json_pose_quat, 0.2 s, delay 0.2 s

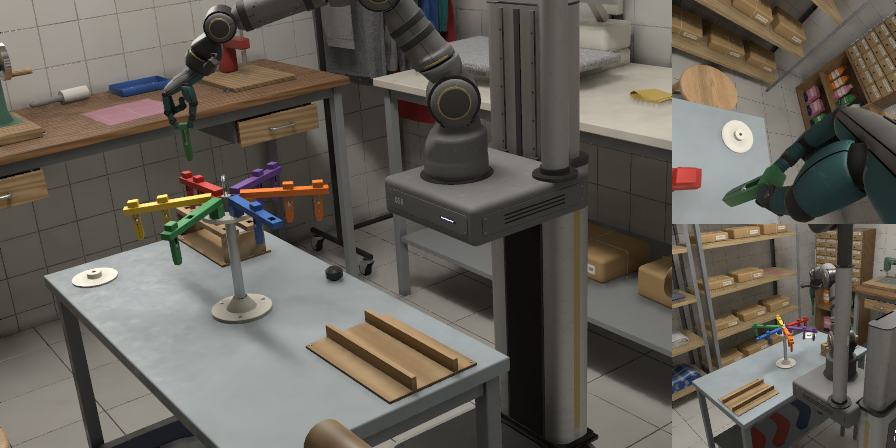R 511 -303 337, -2 1 -100, 76 -65 -2, 7, tips 12 26 105, 13 54 106, 5 38 53. Base. Camera 1199 1418 775, -48 -81 -35, -84 54 -9
{"arm": {"position": [0.511, -0.303, 0.337], "rotation": [0.009, -0.908, -0.419, 0.007], "gripper": 0.007, "thumb": [0.012, 0.026, 0.105], "index": [0.013, 0.054, 0.106], "middle": [0.005, 0.038, 0.053]}, "base": [0.000, 0.000, 0.000]}

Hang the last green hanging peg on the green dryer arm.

{"arm": {"position": [0.561, -0.194, 0.362], "rotation": [0.013, -0.770, -0.638, 0.012], "gripper": 0.000, "thumb": [0.013, 0.039, 0.101], "index": [0.014, 0.042, 0.102], "middle": [0.005, 0.037, 0.054]}}
